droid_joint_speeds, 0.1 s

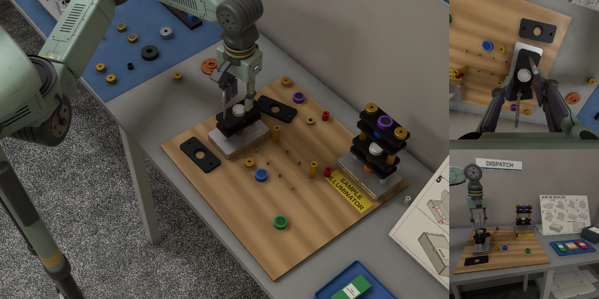R joints -33 103 73 112 72 100 87, 616 -181 955, 0 0 -100, -18 98 0, 41. Torso joints 618. Base. Camera 35 -824 1909, 38 46 -80, 76 -65 -1

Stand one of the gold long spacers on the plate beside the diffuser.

[0.16, 0.24, -0.23, -0.35, -0.25, 0.23, 0.05, 0.66, 0.000, 0.000, 0.000, 0.00]
